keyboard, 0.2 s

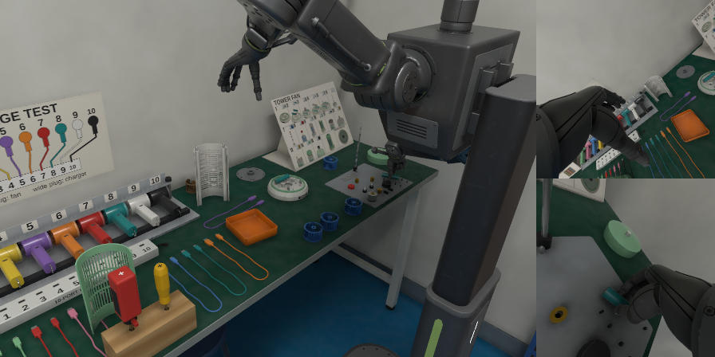R 502 763 1453, 0 100 0, 42 0 91, 12, tips 13 26 104, 21 50 106, 6 50 105, -8 34 51, -18 34 46. L -50 296 976, 0 100 0, 70 0 -71, 81, tips 13 10 103, 18 -89 104, 3 -90 105, -11 -90 102, -24 -88 86. Base. Camera 1582, 1 48 88, 100 -2 0

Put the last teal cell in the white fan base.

R> r1 x11 ring 0 0 -1 little 0 0 -1
